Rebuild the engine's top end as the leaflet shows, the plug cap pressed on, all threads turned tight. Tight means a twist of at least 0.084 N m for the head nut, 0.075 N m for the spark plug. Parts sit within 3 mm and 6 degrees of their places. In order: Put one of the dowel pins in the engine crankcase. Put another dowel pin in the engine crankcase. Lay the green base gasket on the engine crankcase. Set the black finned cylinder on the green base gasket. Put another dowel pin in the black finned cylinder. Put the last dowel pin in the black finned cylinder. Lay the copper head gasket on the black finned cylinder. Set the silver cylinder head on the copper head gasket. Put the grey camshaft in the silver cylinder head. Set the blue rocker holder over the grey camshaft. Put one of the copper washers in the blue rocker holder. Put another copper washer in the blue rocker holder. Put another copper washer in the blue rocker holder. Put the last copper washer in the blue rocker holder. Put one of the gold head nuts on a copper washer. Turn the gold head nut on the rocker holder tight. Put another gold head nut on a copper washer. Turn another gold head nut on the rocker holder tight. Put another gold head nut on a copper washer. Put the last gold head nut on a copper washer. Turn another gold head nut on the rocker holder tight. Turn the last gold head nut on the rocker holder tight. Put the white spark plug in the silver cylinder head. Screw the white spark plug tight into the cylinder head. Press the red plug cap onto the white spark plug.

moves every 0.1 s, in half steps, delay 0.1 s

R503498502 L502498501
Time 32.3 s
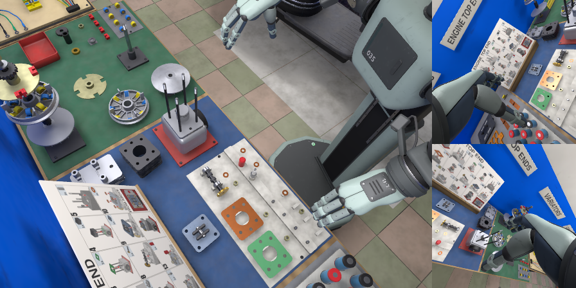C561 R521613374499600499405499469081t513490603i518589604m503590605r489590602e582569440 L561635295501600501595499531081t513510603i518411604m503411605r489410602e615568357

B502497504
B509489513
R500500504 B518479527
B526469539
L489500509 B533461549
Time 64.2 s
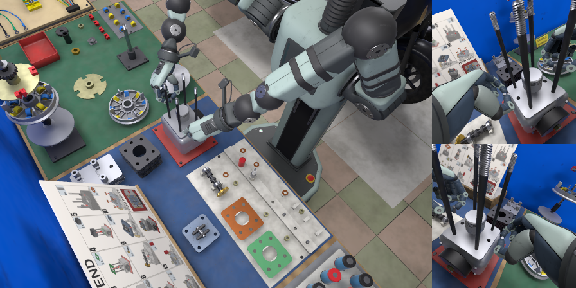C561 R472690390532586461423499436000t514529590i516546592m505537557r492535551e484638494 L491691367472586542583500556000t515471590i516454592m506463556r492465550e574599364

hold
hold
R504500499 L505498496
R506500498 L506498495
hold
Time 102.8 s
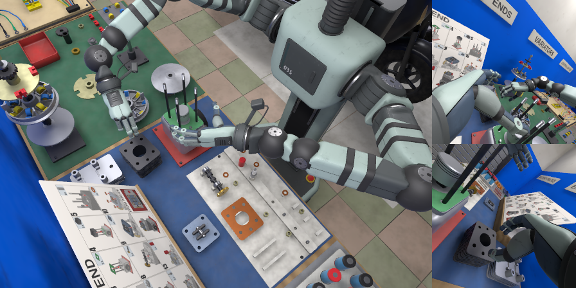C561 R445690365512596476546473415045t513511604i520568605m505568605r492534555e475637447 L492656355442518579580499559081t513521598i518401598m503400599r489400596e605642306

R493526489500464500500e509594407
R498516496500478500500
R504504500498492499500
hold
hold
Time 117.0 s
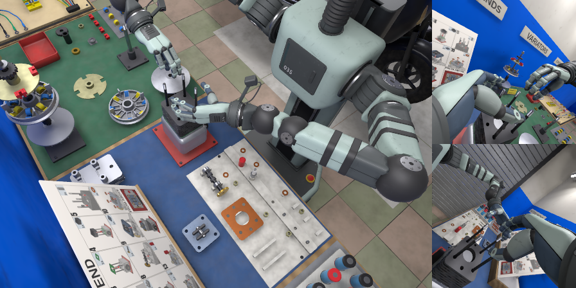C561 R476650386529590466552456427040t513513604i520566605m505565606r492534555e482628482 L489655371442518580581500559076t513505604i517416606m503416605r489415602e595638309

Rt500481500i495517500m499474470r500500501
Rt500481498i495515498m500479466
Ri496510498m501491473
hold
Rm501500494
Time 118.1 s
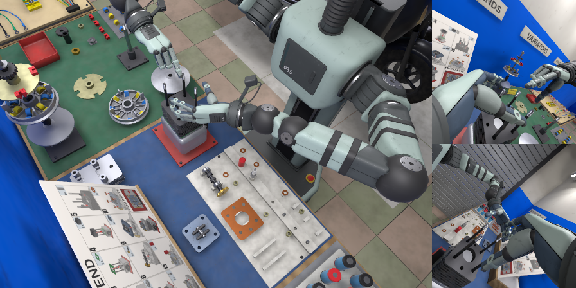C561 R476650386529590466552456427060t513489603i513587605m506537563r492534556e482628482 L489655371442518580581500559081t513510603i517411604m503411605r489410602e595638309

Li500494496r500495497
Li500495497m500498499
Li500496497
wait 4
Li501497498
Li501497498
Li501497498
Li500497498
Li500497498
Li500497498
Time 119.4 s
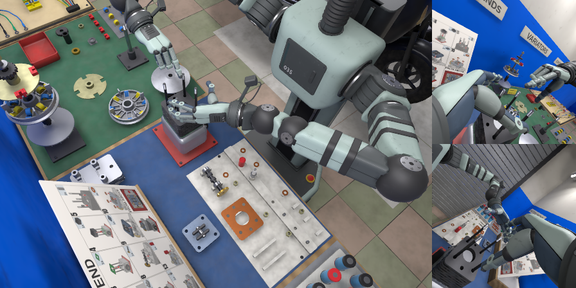C561 R476650386529590466552456427060t513489603i513587605m506537563r492534556e482628482 L489655371442518580581500559081t513518599i517406602m503402601r489402598e595638309

Li500497497
Li500497497
Li500497497
Li500497497
Li500497497
Li500497497
Li500497497
Li500497497
Li501497497
Li501497497
Li500497497
Li500497497
Li500497497
Li500497497
Li500497497
Li500497497
Li501497497
Li501497497
Li500497497
Li500497497
Li500497497
Li500497497
Li500497497
Li500497497
Li500497497
Li501497497
Li501497497
Li500497497
Li500497497
Li500497497
Li500497497
Li500497497
L508498495i500497497
L519494481i501497497
L528490465i501497497
L531488460i500497497
L528490470i500497497
L515496486i500497497
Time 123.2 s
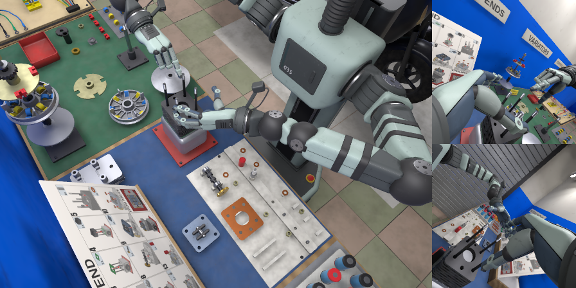C561 R476650386529590466552456427060t513489603i513587605m506537563r492534556e482628482 L493653364442518580581500559081t513518599i518406602m503402601r489402598e603638307

L505498496i500497497
Li500497497
Li500497497
Li500497497
Li501495497
Li500496497m500503501
Lt500498502i498499499m500519500r500514503
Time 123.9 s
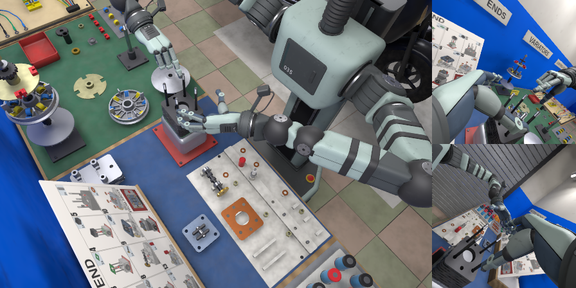C561 R476650386529590466552456427060t513489603i513587605m506537563r492534556e482628482 L495653362442518580581500559081t513518599i517406602m503402601r489402598e605638307

Lt500495503i497503501m501550486r500545496
Lt500493504i496505502m502554467r502560473
Lm502537463r502546458
Lr502520465
hold
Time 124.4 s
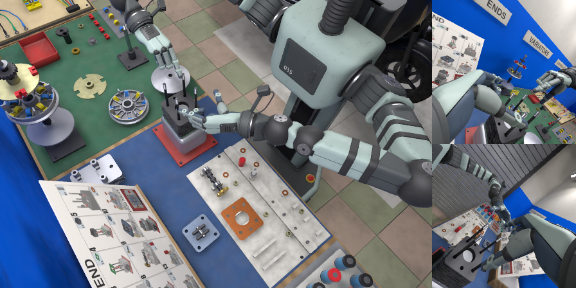C561 R476650386529590466552456427060t513489603i513587605m506537563r492534556e482628482 L495653362442518580581500559065t513513603i513411604m505460573r491462575e605638307

Lm500501497r501501494
R503498499t500501500i500499500 L503500499t500499500i500501500r500500496
R517490487503504499500t500504501i500495501 L517508487498496496500t500495501i500504501
R535480470505510499500t500507501i500493497 L535518470492492493500t500492501i500507501
R546474462508512498500t500509498i499492492 L556528450488488488500t500491498i500509497
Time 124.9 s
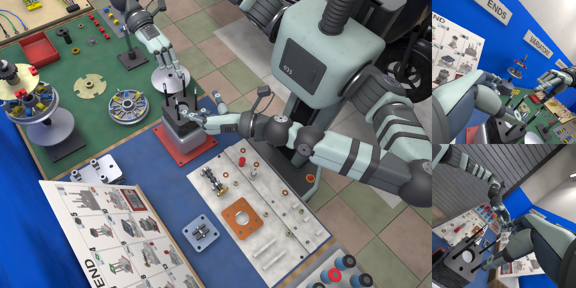C561 R477649385529590466551456426057t513491604i513583606m506537563r492534556e482628481 L496654361442519579580499560059t513509603i513413604m505463563r491466556e607638306

R545474464508512498500t500511493i500492489 L569536436486486485500t500490493i500510493
R539482467507512500500t500511488i500493488 L574540432484484483500t500489488i500510488
R532490470507510500500t500510488i500492492 L571540433483484482500t500490489i500509490
R532498470507510497500t500510492i500491496 L571540433483484482500t500490493i500509494
R536500468508512495500t501510497i501490499 L571542433484484483500t501490497i501510498
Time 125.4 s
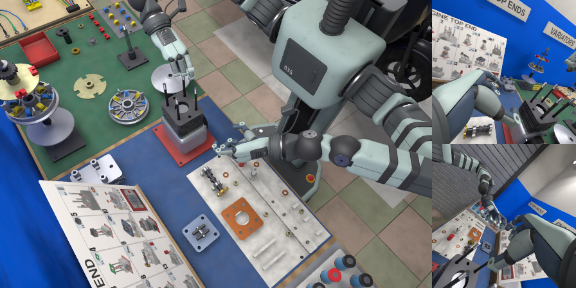C561 R487645375526592470542461418033t513507594i513569592m506537563r492534556e484623477 L512664345436537567571498570033t513492594i513430594m505463563r491466555e627641307

R542500465509512496500t501510499i501490500 L571542433484484483500t501490498i501510499
R543498463508512498500t501511500i501495500 L570542435483484482500t501491499
R537502469507512497500i501495500 L570540435484482481500t501492500i501505500
R529508475507510497500t499497499i500497499m500500499r500500499 L568538438485484482500t500499501i500501500
R530520474507510497500t500494500i500499500m499500500r499500500 L555532451488488486500t499504500i500504499m500500498r500500499
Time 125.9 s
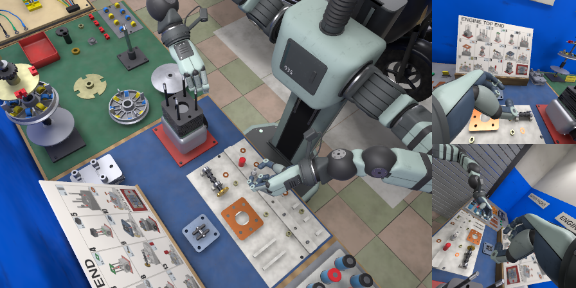C561 R498645366527593474532466411012t514523591i514557591m506537563r492534556e485618470 L531676325434556550559499581013t514479591i514442591m505463563r491466555e646650311

R537536466508512495500t500497500i500499500 L541524464490490489500t499504500i500502500m500500499r501500500
R546554458509514494500t501502500 L539522467493490489500t500499499i500502500
R555564451510516492500t500504500e495504443 L544524466494490487500t501496500m500500501r500500501
R560570447511518493500t500504500r501500500e496504432 L543522468493490489500
R561570446511520493500t500506498i501493498m501500499r501500499 L539520474494492491500t500498499i500503499m499500500r500500499
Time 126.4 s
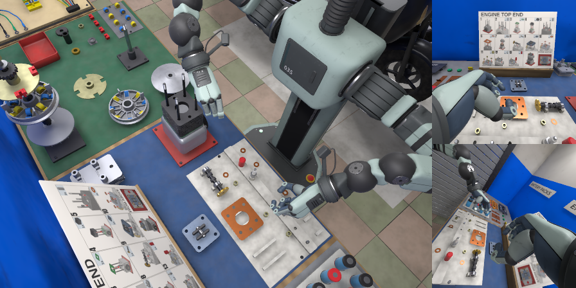C561 R508656355529593479519473406013t514521591i515555591m505537562r491534556e485617460 L544684313437567538550499586012t514479591i514445591m505463562r492466555e655658316

R561570446511520490500t500499500i500500501m501500500r501500500 L544528473495490490500t500501500i500501500m500500501r500501500
R560570447509518489500t500499500i500500501 L557540467493488484500t500501500m500500501r500501500
R559570449507518488500t500500501i499503501 L565552462493488481500t500497499i500502499m500500499r500500499
R559570449507518488500 L570560461493486481500t500498500i500499500m500500499r500499500e534534532
R560570447507518488500 L573564460493486481500e534530537
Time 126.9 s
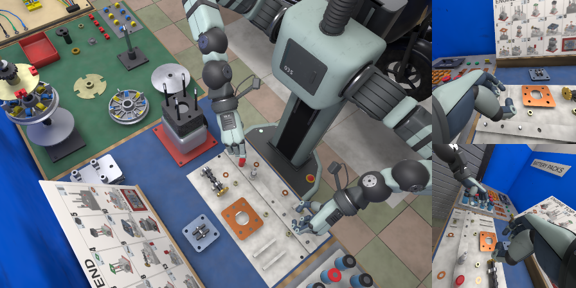C561 R525676340534592483500481402010t514523590i515554592m506537562r492534555e487619438 L558694304442577527542499591010t514477590i515446591m505464563r492467555e662667321

R560570447509518489500 L572564462493486481500i500499501m500500501r500500501
R557572448510520487500 L560554466493488484500
R557572448510520487500 L546540474496490488500
R557570448507518488500e538554418 L527522486497494493500
R557568448507518488500e542558423
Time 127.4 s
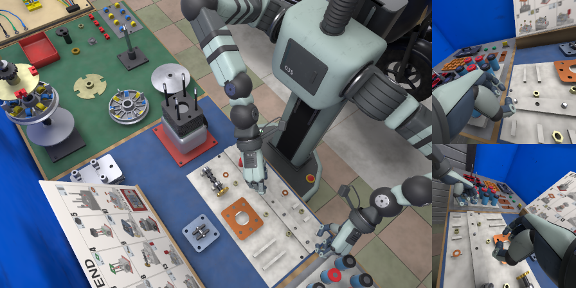C561 R541695325542589484481492402009t514524591i514555592m506537562r492534555e495627414 L575710293451586516531499595009t514476590i515445592m505464562r492466556e670674330

R549558457506516490500e543550437
R539544467504512493500e538538453 L498498503
R522526483502508497500e524524472
Re510512487
R501500503
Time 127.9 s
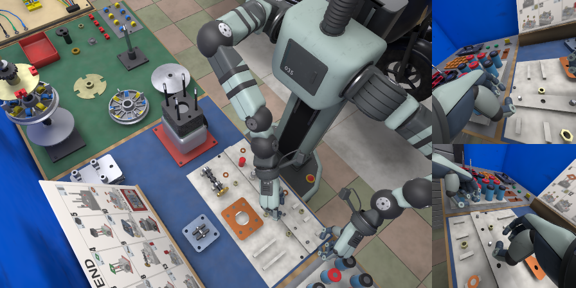C561 R553709314547587484469499405009t514524591i514555592m506537562r492534555e504639400 L576711292452586515530500595009t514476590i515445592m505464563r492466556e670674331

hold
R501498503
hold
R498498503
R495498504 L497498505
hold
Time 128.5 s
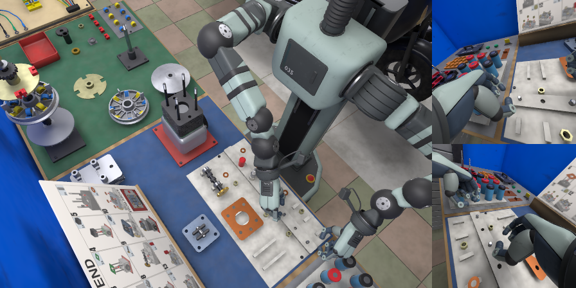C561 R553709314547587483468499405009t514524591i514555592m506537562r492534555e504639400 L576711292452586515530499595009t514476590i515445592m505464563r492466556e670674331

hold
hold
R509516501 L492514505
R518532497 L484530507
R521536496 L481534507
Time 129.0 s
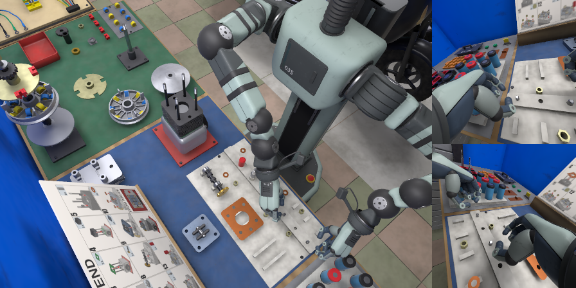C561 R553712313547587483468499405009t514524591i514555592m506537562r492534555e504640399 L575713293452586516530499595009t514476590i515445592m505464563r492466556e670674330

R516530496500500500500 L482528506
R514526499 L486522508
R512520500 L489518507
L492510505
R503502502
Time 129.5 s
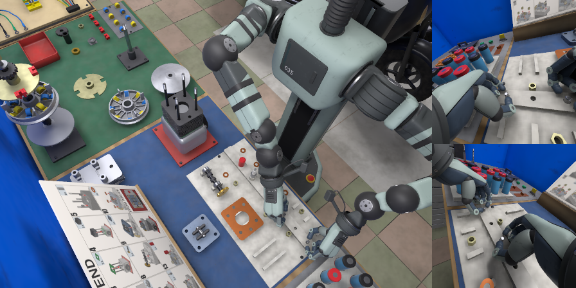C561 R557719312547587484469499405009t514524591i514555592m506537562r492534555e507645396 L571720294452586516530499595009t514476590i515445592m505464563r492466556e668673328

R501498503 L501498503498502499500
hold
hold
Rt500502500i500498500 Lt500498500i500502500
Rt501505500i501495500 Lt500495500i500505500
Ri501495500
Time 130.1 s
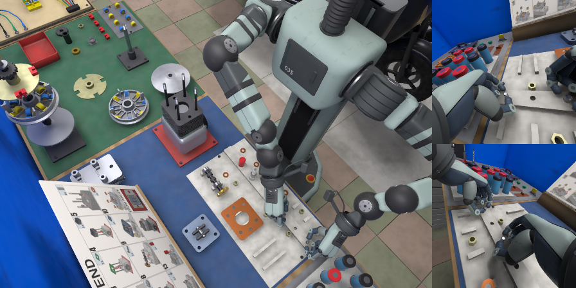C561 R558719312547587484468499405008t514525591i515554592m506537562r492534555e508645395 L571720294452587515531500595007t514475590i515446592m505464563r492466556e668672328

Rt500503500i501495500 Li500505500
Ri501495500 Li501505500
Ri500495500 Li501505500
Rt500502500i500495500 Lt500498500i501505500
Rt500500499i500499499 Lt500500499i500501498
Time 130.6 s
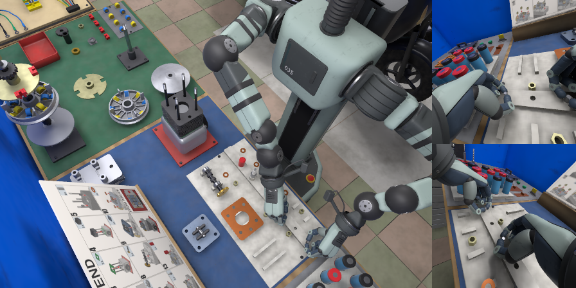C561 R558719312547587484468499405000t515529591i516546592m506537562r492534555e508645395 L571720294452587515531500595000t514471591i516453592m505464563r492466556e668672328

Rt500502498i500498498m500500498r499500498 Lt500498498i500502497m500500498r500500498
R501494503m500500497 L501494503i500502498m500500497
R501490503t501504499i501496499r500500497 L501490503t501496499i501503499r500500497
Rm500500497 Lt500497500i500503500m500500497
Rr500500498 Li500502500m500500497r500500498
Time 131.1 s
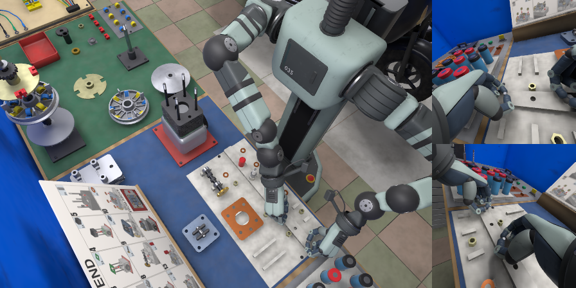C561 R558718312547587484468499405000t515529590i516545592m506537560r492534553e508645396 L571719294452587515531500595000t514471590i516454591m505464560r492466553e668672328

R499498502m500500498r500501498 Lt500498499r500499498
Rt500502500 Lt501498499
R498494503
R495478504t499499500i499502500m500500501r500500501
R489462507t499495500i499508500m499500503r500499503 L501496503
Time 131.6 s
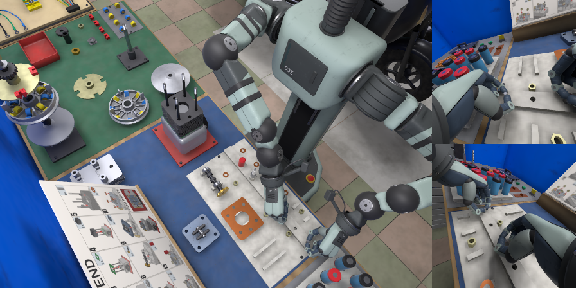C561 R557718312547587484468499405000t515532590i516543591m506537557r492535551e507644396 L571719294452587515531500595000t515471590i515454592m505464557r492465551e668672328

R479458511t499492501i498511500m499500505r500499504
R474464512t500493501i499510501m500500502r500499504
R482478510m500500502r500500502
Rt500498500
hold
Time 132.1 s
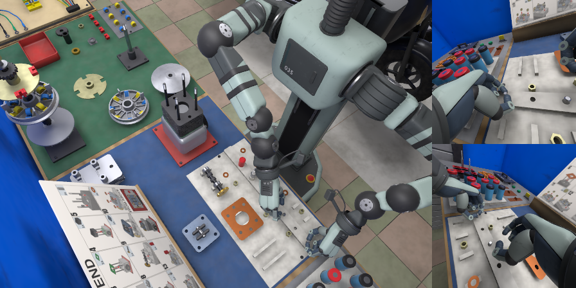C561 R552709314547587484468499405009t514524591i515555592m505536561r492534555e504638400 L571719294452587515531500595000t515471590i515454592m505464557r492465551e668672328

hold
hold
R508516498
R516532496
R521534496
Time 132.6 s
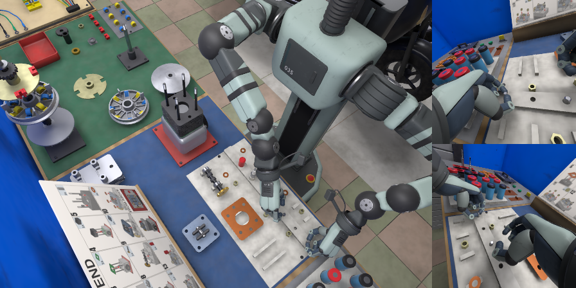C561 R554712313547587484469499405009t514524591i515555592m505536562r492534555e505639399 L571719294452587515531500595000t515471590i515454592m505464557r492465551e668672328

R518528497
R515524498
R512520500
R506510501
R502502501
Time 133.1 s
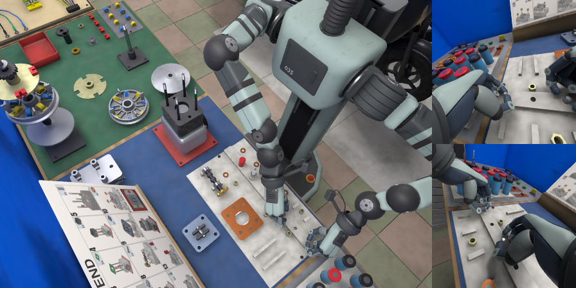C561 R558719312547587484469499405009t514524591i515555592m505536562r492534555e508645395 L571719294452587515531500595000t515471590i515454592m505464557r492465551e668672328

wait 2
Rt500502500i500498500
Rt500505500i500494500
hold
Ri500494500
Ri501494500
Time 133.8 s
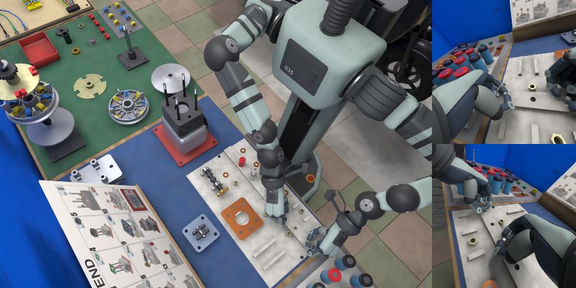C561 R558719312547587484468499405004t514528591i515551592m505536562r492534555e508645395 L571719294452587515531500595000t515471590i515454592m505464557r492465551e668672328

Ri501494500
Rt500502500i501494499
Rt500504500
Rt500504500
Rt500505500
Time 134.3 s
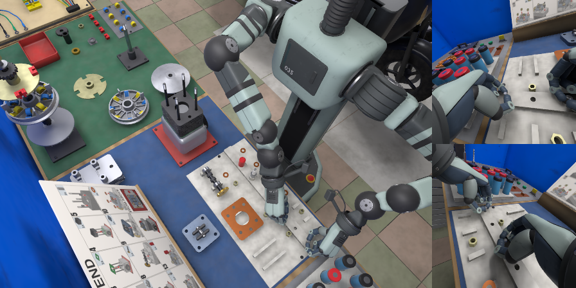C561 R558719312547587484468499405000t514530591i516543592m505536562r492534555e508645395 L571719294452587515531500595000t515471590i515454592m505464557r492465551e668672328

Rt500501498i500498498
Ri500497498m500500498r500500498
Rt501502498i501496498m500500497
R498494503r500500497
R500490504t500503499m500500498
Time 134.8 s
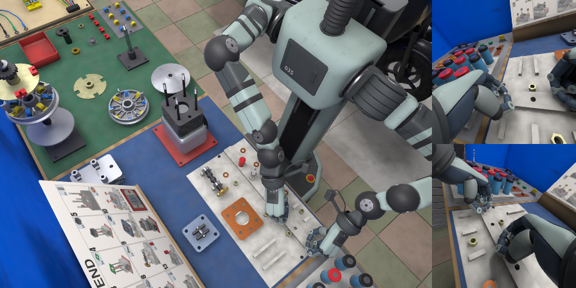C561 R558719312547587484468499405000t515531590i516541591m505536560r492534554e508645395 L571719294452587515531500595000t515471590i515454592m505464557r492465551e668672327

Rm500500498
R501496503i500499499r500501499
Rr500501499
hold
hold
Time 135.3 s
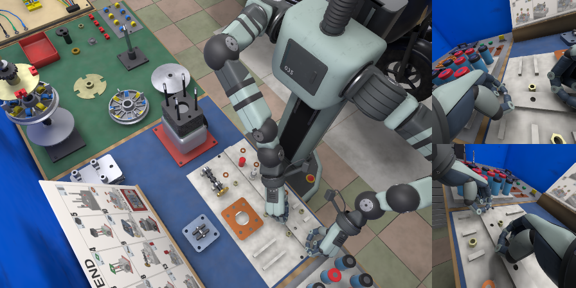C561 R558718312547587484468499405000t514532590i517541591m505536558r492535551e508644395 L571719294452587515531500595000t515471590i515454592m505464557r492465551e668672327

R495478504
R486460508t501500500i499502500m500500501r500500501e487482513
R475458511t500495500i499509501m500500502r500499503
R468468514t500492502i498513501m500499503r500499504
R478480510t500493501m500499503
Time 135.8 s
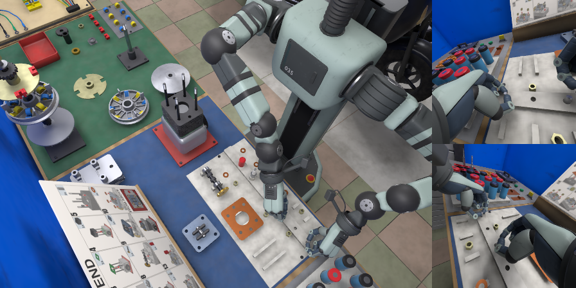C561 R555712313547587484468499405000t515531590i516544591m505536558r492534552e506641398 L571719294452587515531500595000t515471590i515454592m505464557r492465551e668673328

Rt500496500m500500502
hold
Rm500501501
hold
hold
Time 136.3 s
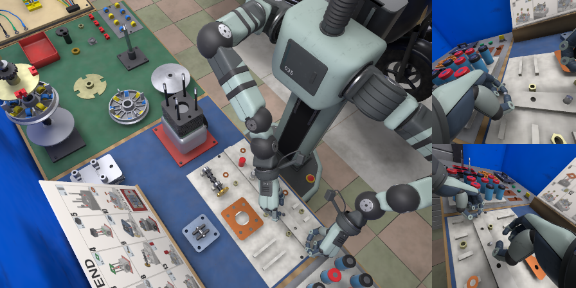C561 R552710314547587484469499405009t514524590i514555592m505536562r492534555e504639400 L571719294452587515531500595000t515471590i515454592m505464557r492465551e668673328

R500500504
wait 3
R508516502
R517530503
R522534502
R519530500
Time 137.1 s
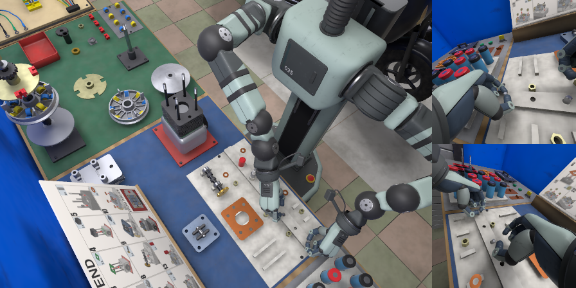C561 R554713314547587484469499405009t514524590i514555592m505536562r492534555e505641399 L571719294452587515531500595000t515471590i515454592m505464557r492465551e668673328

R514524499
R510518499
R507510500
hold
hold
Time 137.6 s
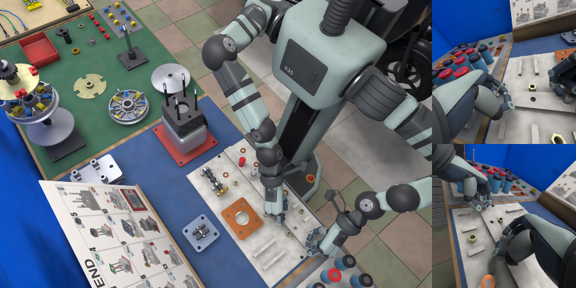C561 R557720313547587484468499405009t514524590i514555592m505536562r492534555e507645396 L571719294452587515531500595000t515471590i515454592m505464557r492465551e668673327

hold
Rt500503500i500496500
Rt500505500i501495500
Ri501495500
Ri501494500
Ri500495500
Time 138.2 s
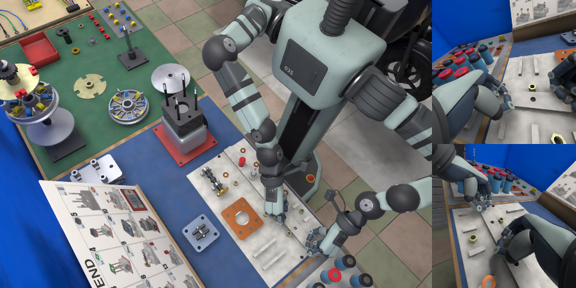C561 R558720313547587484468499405002t514529590i515550592m505536562r492534555e507645396 L571719294452587515531500595000t515471590i515454592m505464557r492465551e668673327

Ri500499499
Rt500502500
Rt500504500
Rt500504500
Rt500500499
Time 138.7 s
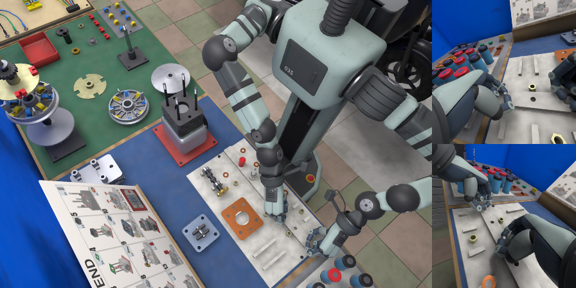C561 R558720313547587484468499405000t514531591i515549592m505537562r492534555e507645396 L571719294452587515531500595000t515471590i515454592m505464557r492465551e668673327

Rt500500499i500497499m500500499r500500499 Lt500498499i501503498
Rm500500497r500500498
R501496503t500501499
R500492504m500500497r500500498
R500490504t501502499r500500498
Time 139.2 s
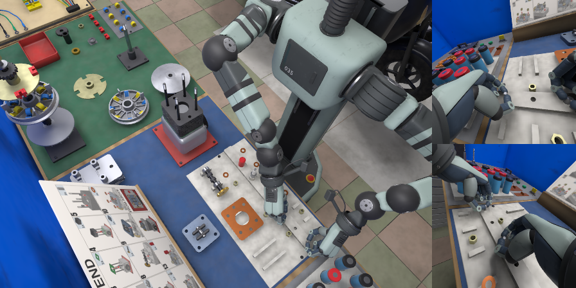C561 R558719313547587484468499405000t514531590i515548592m505537559r492534553e507645396 L571719294452587515531500595000t515471590i516454592m505464557r492465551e668673327

Rm500500498
Ri501497498r500501498
Rt500502499
hold
R501490503i500497499 L501490503
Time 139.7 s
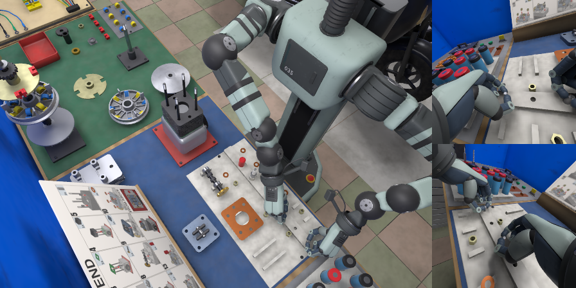C561 R557719313547587484468499405000t515531590i516548591m505537557r492535551e507645396 L571719294452587515531500595000t515471590i516454592m505464557r492465551e668673327

R501478503m500500499 L501476503
R494468513r500500499 L497462505
R485466528500498500500t500502500i500498500 L490456508
R471464548500496500500t500499501i500500501m500500506r500499505 L475456518500504500500
R458462570500494500500t500502501i500497501 L453458532500510500500
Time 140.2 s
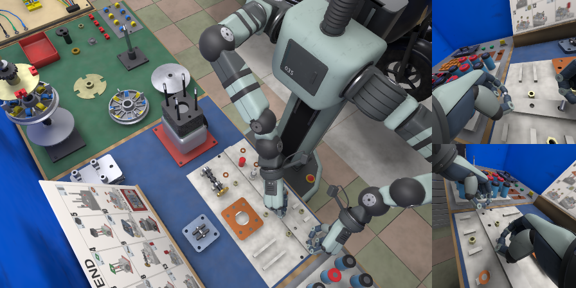C561 R556712317547587484469499405000t515533589i516545591m505537556r492535550e505640399 L569712295452587515531500595000t515471590i516454592m505464557r492465551e667671326

R450460587500492500500t500503501e435466573 L431460545500514500500
R447460592500490500500 L419462554500516500500
R462472566t500501499i500498499 L438474544500514500500
R485488528t500502498i501497498m500500498r500500498 L473488521
Rm500500497
